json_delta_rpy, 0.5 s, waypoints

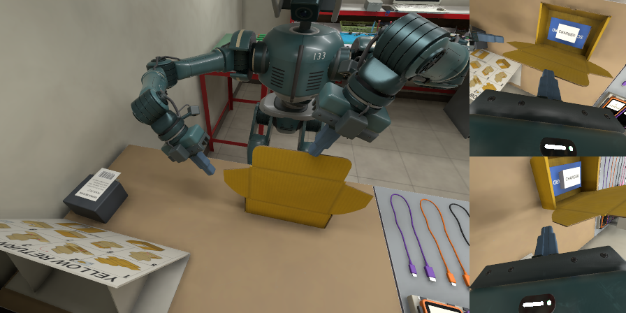R 553 -181 178, 0 56 -83, 0 83 56, 0. L 553 58 305, 0 -34 -94, -1 94 -34, 0. Base. Camera 901 -9 606, -68 -20 -71, -26 97 -2

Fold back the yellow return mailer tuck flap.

{"right": {"position": {"x": 3.3, "y": 9.8, "z": -0.7}}, "left": {"position": {"x": -23.5, "y": -0.4, "z": -7.1}, "rotation": {"roll": 0.2, "pitch": 0.2, "yaw": 0.0}}, "base": {"forward": 0.0, "left": 0.1, "turn_left": 0.0}}
